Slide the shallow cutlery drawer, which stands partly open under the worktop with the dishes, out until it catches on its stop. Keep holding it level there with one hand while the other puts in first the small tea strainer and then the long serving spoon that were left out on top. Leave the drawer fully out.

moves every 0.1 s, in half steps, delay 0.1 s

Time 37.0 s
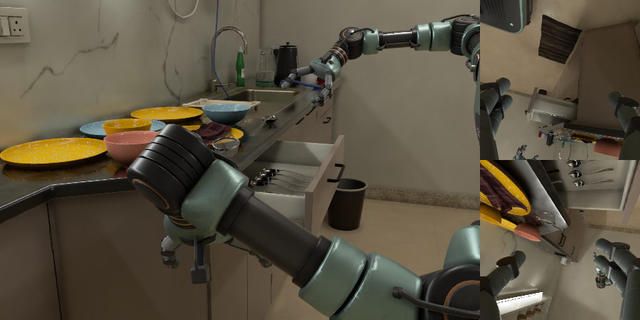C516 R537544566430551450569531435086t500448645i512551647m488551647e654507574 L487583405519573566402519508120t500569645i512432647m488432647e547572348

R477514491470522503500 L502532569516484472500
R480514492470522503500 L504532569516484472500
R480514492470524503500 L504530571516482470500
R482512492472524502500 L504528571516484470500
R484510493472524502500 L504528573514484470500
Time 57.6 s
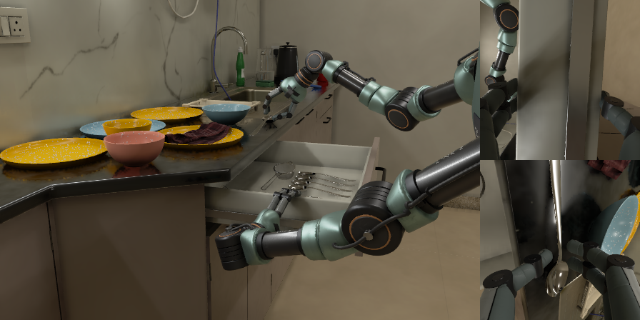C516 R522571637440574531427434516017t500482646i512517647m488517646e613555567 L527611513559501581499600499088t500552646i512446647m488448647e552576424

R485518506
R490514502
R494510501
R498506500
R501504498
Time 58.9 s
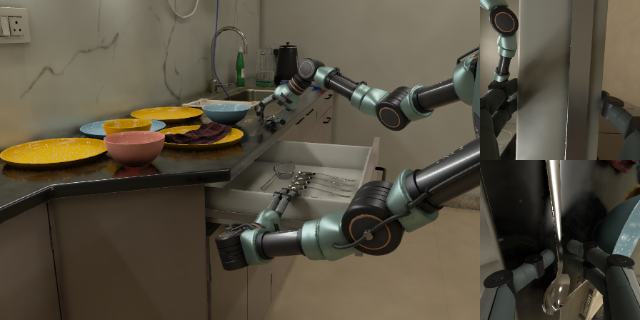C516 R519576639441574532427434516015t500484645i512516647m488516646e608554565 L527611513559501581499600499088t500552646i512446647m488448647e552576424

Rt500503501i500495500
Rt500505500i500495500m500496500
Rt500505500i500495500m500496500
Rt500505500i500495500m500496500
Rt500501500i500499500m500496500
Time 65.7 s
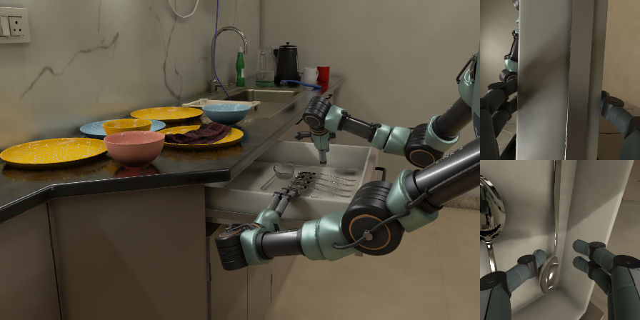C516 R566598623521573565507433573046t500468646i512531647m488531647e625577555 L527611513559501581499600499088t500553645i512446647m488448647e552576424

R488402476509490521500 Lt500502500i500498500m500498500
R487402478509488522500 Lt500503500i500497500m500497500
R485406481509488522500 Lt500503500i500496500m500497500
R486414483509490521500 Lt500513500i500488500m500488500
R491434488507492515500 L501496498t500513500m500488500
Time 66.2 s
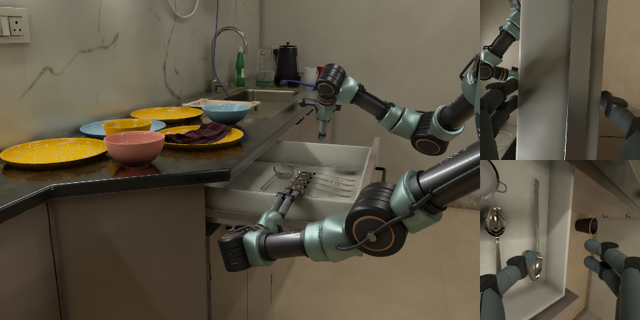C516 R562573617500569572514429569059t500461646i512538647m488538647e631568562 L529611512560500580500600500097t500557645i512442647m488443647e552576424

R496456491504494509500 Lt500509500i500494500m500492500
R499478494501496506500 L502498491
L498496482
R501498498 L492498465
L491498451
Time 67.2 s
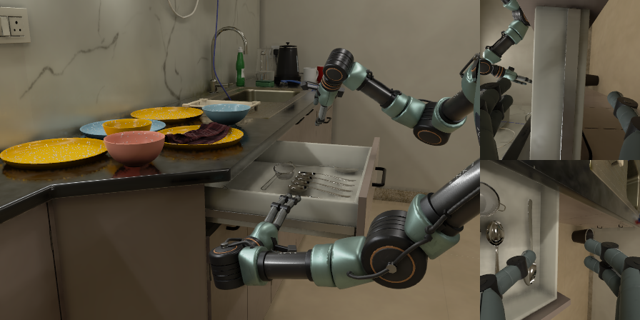C516 R560565616492567574516428567059t500461646i512538647m488538647e633565565 L525611494560500580500600500118t500568645i512433647m488433647e557585413

hold
hold
hold
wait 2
R500500498 L500498498
hold
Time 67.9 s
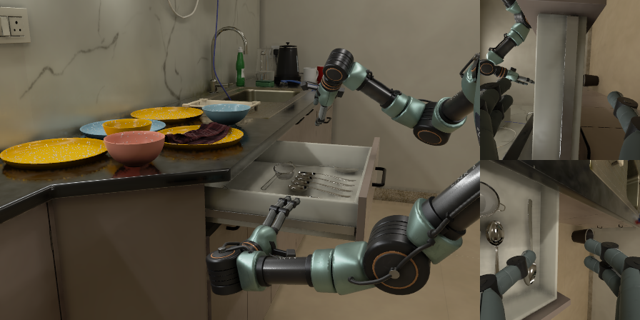C516 R560565616493567574516428567059t500461646i512538647m488538647e633565565 L524611491560500580500600500118t500568645i512433647m488433647e557586411

hold
hold
hold
hold
hold
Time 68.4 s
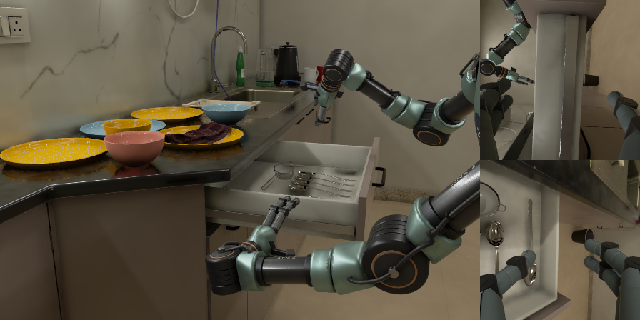C516 R560565616492567574516428567059t500461646i512538647m488538647e633566565 L524611491560500580500600500118t500568645i512433647m488433647e557586411

hold
hold
hold
hold
hold
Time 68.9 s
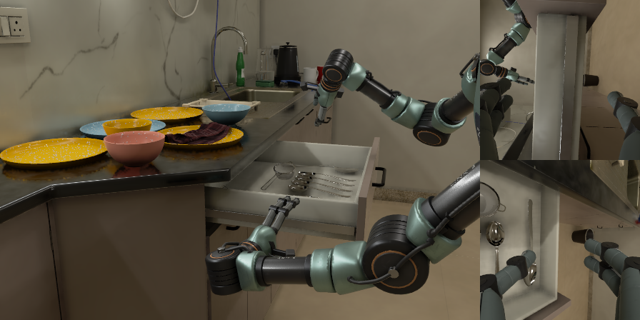C516 R560565616492567574516428567059t500461646i512538647m488538647e633566565 L524611491560500580500600500118t500568645i512433647m488433647e557586411

done
